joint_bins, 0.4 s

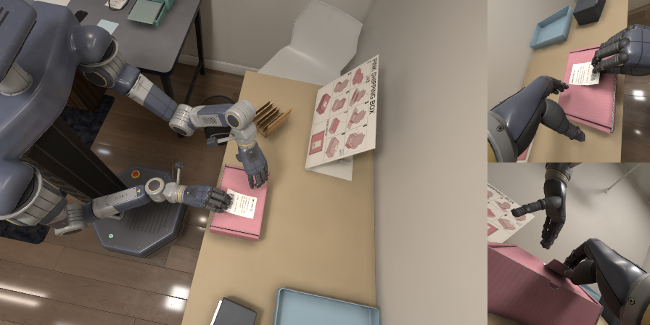R joints 21 -9 -52 100 -107 -30 96, 516 -43 878, 88 0 -47, 47 0 88, 0, tips 15 42 124, 21 53 125, 4 53 125, -12 50 121, -28 51 109. L joints -3 52 -12 79 26 -103 -26, 561 62 913, -7 13 -99, -64 76 14, 96, tips 15 12 123, 21 -104 125, 4 -106 125, -13 -107 122, -28 -105 102. Torso joints 507. Base. Camera 563 -302 1753, -2 42 -91, 98 19 7

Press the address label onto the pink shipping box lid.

128 128 128 128 128 128 128 0 128 128 128 128 128 128 128 128 128 128 128 128 128 128 128 107 123 120 112 119 154 143 255 128 128 128 128 128 128 128 128 128 128 128 128 128 128 128 128 128 128 128
